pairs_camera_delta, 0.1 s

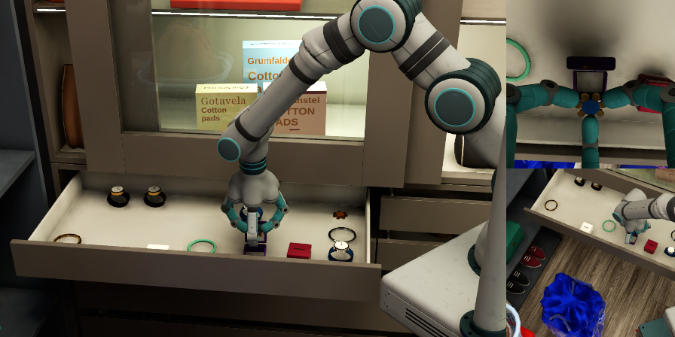R 4 155 1711, 2 86 51, 84 26 -48, 32, tips 0 -26 161, 22 13 160, -22 12 160. Camera 1017, -1 -88 -48

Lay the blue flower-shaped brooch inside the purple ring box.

position x=+0 y=+4 z=+8 rotation rx=+0.1 ry=+0.0 rz=+0.1 grip=-15 thumb thumb_x=+0 thumb_y=+2 thumb_z=-1 index index_x=-4 index_y=-2 index_z=-2 middle middle_x=+4 middle_y=-2 middle_z=-2
